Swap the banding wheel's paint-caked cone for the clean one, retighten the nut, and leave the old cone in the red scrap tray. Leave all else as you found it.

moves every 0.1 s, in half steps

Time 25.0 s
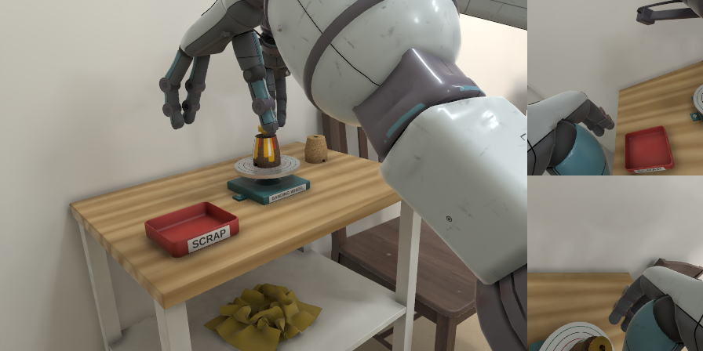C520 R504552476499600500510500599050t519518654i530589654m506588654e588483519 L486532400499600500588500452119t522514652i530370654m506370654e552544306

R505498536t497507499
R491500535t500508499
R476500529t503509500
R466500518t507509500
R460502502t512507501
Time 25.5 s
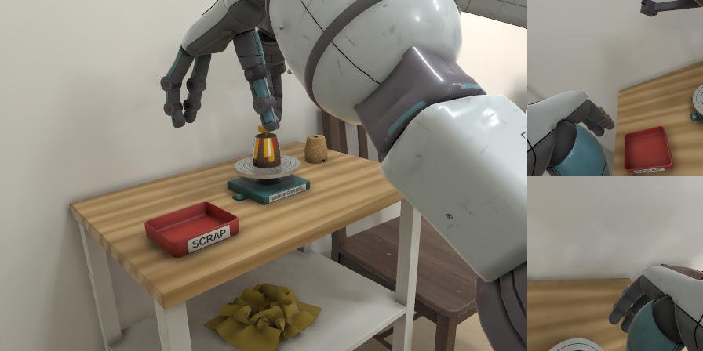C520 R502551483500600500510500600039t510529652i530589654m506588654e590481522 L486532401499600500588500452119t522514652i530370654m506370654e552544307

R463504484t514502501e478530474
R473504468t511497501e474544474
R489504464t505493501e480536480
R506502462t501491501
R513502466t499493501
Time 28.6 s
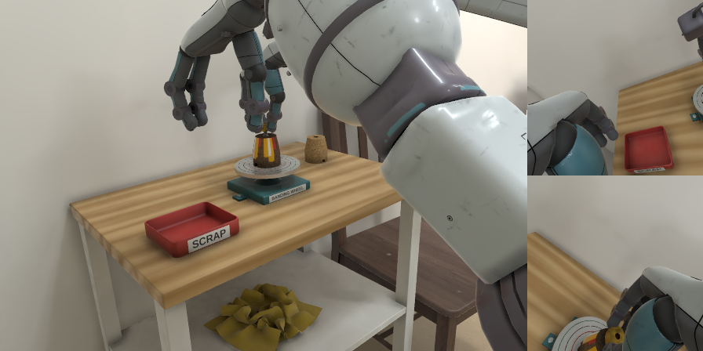C520 R500551470501600501427500569018t522540652i531579654m506578653e597482535 L486532401499600500588500452076t521490653i530394655m506393654e552544306

R502496501498430501500t503526491i498480494 Lt500501500i500501500m500502500
R502480499498460501500 Lt500499500i500504500m500505500
R511466499498480501500 L501500504t500499500i500501500m500501500
R545470503498478501500t503523492i500483494m500493498e541486542 L506504531500498500500t501481498i500511499m500505499
R585486508498466499500t502516496i500487496m500495499e566492571 L514506566500496500500t499500500i500501500m500501500
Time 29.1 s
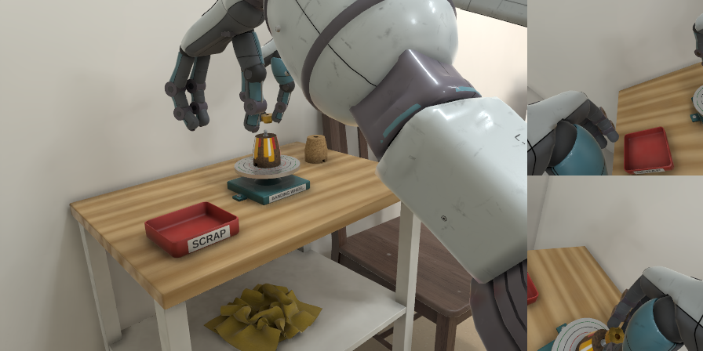C520 R502547469500600501408500539018t522540652i529579655m506578654e606481547 L486532401499600500588500452068t522485653i530397655m506396654e551545308

R608504514498458499500t502517495e577508584 L520508596498494499500t500497500i500503500m500503500
R614520515498456499500m501495498e581520585 L522508611498494499500t500508500i500496500m500501500
R610538512498456499500e580530581 L523514616500494500500t500504500m500501500e449510590
R607546510501456498500t502516495i499488496m501496498e578536574 L522514613500494500500e453494583
R607550510501456498500t502515495i499489496e577540568 L522510611499492502500e457478578
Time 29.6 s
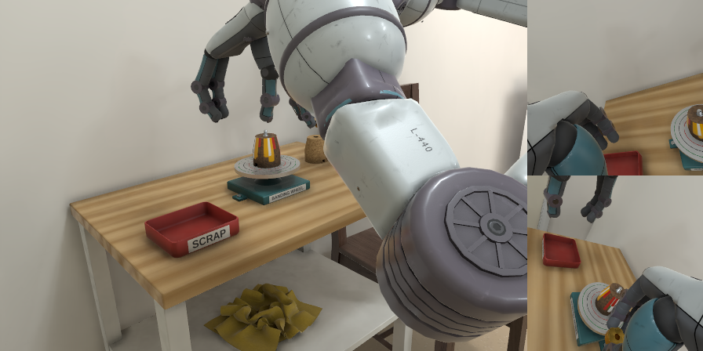C520 R532552473499600501400499498019t522539653i530579655m506578654e626486567 L491535430500600500590500457065t521485653i530399655m506399654e538548330

R607550511499458498500t502514496e579540562 L524510614499492502500e460476581
R607552511499458498500t503515495e582540559 L526510614500494500500e463474579
R605552511499458498500t503519494i499486496m500495498e581540552 L524514614500494500500e466474582
R605552511499458498500t503521494m500494498e584540549 L521518609502494501500e473490588
R603550510499458498500t503522493i499484495e584538543 L519526600502494501500e480506586
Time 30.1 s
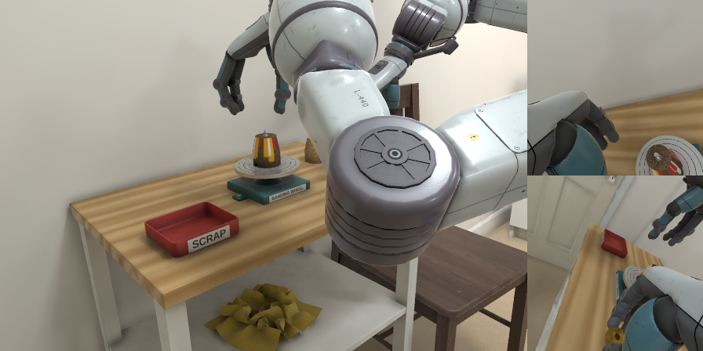C520 R559565475499600501408500462019t522540652i530579655m505578654e646496582 L496539459500600499593500464066t521485653i530399655m506399654e528542351

R595546508499462498500t502521493e576536534 L516546574
R577538508499468498500t502519494e562524525 L509558544500498500500
R545522503501482498500t502518494i500485495 L502542515
R516510500t502517495m501495498
Ri499486496 L501500498502500501500
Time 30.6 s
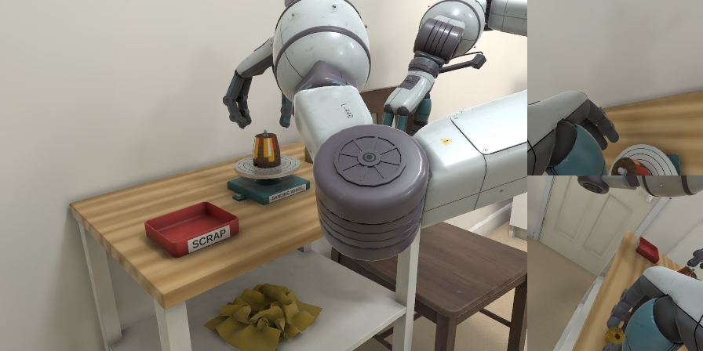C520 R575572477499600501418500442018t522540652i531579654m505578654e659501587 L498548470500600500594500465066t521485653i530399655m506399654e527547360

Rt501511497i499490497m501497499 L500500500
R500500500498500499500t501510497i499491497
hold
L502512501t500496500i500504500m500503500
Rt501513497 L502534499t500492500i500507500m500507500
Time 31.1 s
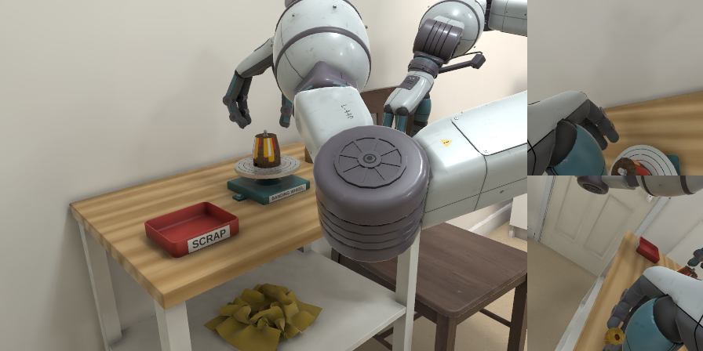C520 R575572477500600500418500442020t522538653i530579654m506578654e659501587 L499549470500600500594500465064t521484653i530399655m506400654e528547359

Rt502514496i499490497 L502552499t500490500i500510500m500509500
L502554501t500489500i500510500m500510500
L502542501t500490500i500511500m500511500
Lt500495500i500510500m500511500
Lt500498499i500501499m500499499
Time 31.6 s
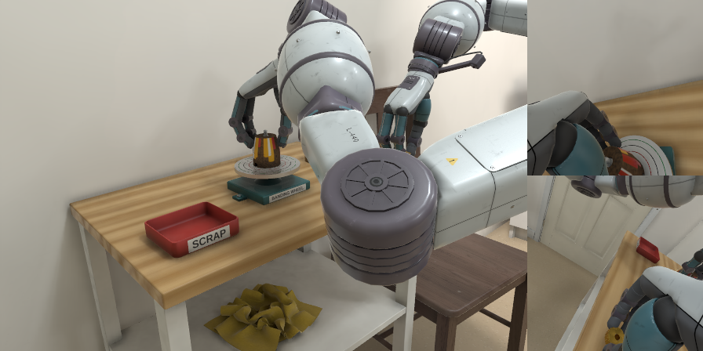C520 R575572477500600500418500442019t522539653i530579654m506578654e659501587 L499559470500600500594500465043t521475654i530412655m505412655e530553357

Lt501490498i500503499m500500499
Lt501483496i500507497m501502498
Lt501485497i500508498
Lt501484497i500511498m501506499
Lm500507499
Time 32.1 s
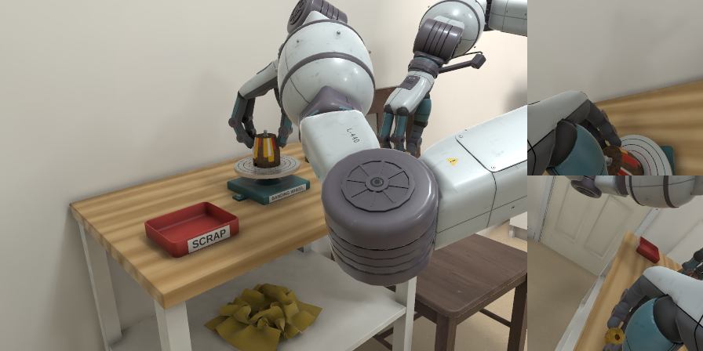C520 R575573477500600500418500442019t522539653i530579654m506578654e659502587 L499559470500600500594500465042t521473653i530412654m506410654e530553357

hold
L500490500i499510498
L500462500
L498430499
L500408500e482444520
L495402495e481418503
